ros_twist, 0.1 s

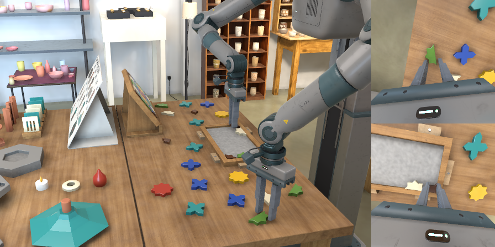R 334 -124 33, 0 0 -100, 0 -100 0, 23. L 452 468 19, 1 0 -100, 43 -90 0, 35. Base. Camera 893 1299 683, -22 -89 -40, -97 24 1

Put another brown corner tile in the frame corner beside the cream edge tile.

right_twist: {linear: {x: -0.001, y: -0.002, z: 0.003}, angular: {x: 0.00, y: 0.00, z: 0.00}}
right_gripper: {position: 0.033}
left_twist: {linear: {x: 0.000, y: 0.000, z: -0.003}, angular: {x: 0.00, y: 0.00, z: 0.00}}
left_gripper: {position: 0.000}
cmd_vel: {linear: {x: 0.000, y: 0.000}, angular: {z: 0.00}}
